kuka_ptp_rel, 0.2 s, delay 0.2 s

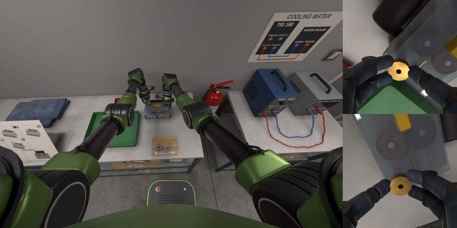R joints -21 54 28 20 -111 36, 648 24 962, 8 -2 -100, 97 -22 9, 18, tips 0 -19 145, 12 16 146, -12 16 146. L joints 0 50 35 23 -111 43, 695 190 964, 7 6 -100, -77 -63 -9, 17, tips 0 18 144, 12 -16 146, -12 -16 146. Torso joints 731. Base. Head 0 57. Camera 106 0 1724, 54 0 -84, 0 -100 0

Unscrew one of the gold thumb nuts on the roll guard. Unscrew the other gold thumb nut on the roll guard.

R: PTP_REL {A1 0.00, A2 -0.03, A3 0.07, A4 0.00, A5 -0.03, A6 0.01}
R: GRIP(2.6)
L: PTP_REL {A1 0.31, A2 -4.79, A3 8.65, A4 1.96, A5 9.87, A6 21.67}
L: GRIP(2.2)
